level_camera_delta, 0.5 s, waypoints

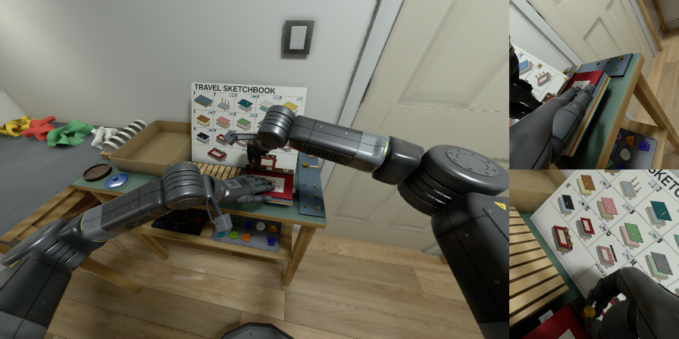R -4 380 433, -5 100 0, -25 -2 97, 7, tips 12 36 124, 24 61 125, 6 55 123, -10 43 56, -22 41 51. L -30 424 284, 9 99 8, -77 12 -62, 30, tips 56 -104 75, 27 -143 97, 5 -153 102, -18 -145 98, -40 -123 85. Base. Head 4 33. Camera 1256, -1 68 73, 100 1 0

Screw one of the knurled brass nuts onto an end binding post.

R497500500500500500493t503502500i499499501m500498499r500499500l501499500 L497511498494500505485t500500500i500500500m501521517r500501501l500501501 B500500500
